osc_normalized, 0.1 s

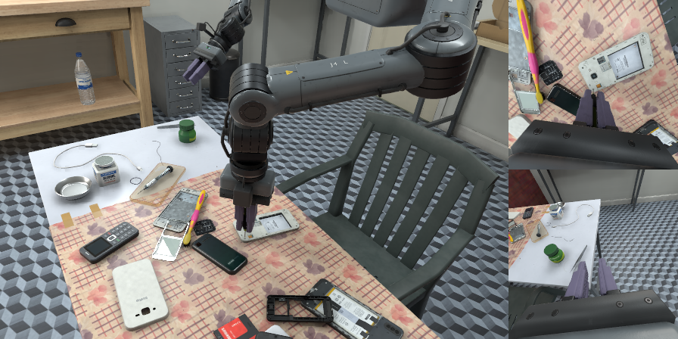R 454 -265 120, 77 28 -58, 35 -94 0, 22. L 530 353 52, 0 0 -100, -79 61 0, 10. Base. Camera 782 882 579, -37 -74 -56, -91 41 5

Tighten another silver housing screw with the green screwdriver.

[0.000, 0.000, 0.000, 0.000, 0.000, 0.000, 0.53, 0.014, 0.012, -0.003, 0.000, 0.000, 0.000, 1.00, 0.000, 0.000, 0.000]
